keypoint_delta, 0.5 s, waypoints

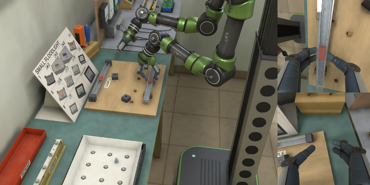R -114 970 1691, -50 85 15, 29 0 96, 44, tips 0 -31 145, 12 30 146, -12 30 146. L 50 999 1453, 13 99 -2, -98 13 17, 20, tips 0 14 142, 12 -24 146, -12 -23 146. Base. Camera 1062, 0 60 80, 100 0 0

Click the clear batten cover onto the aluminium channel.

R500500500498500496500500505t500500500i500500500m500500500 L501500502513498495484501500t500475488i500528490m500528490 B500500500
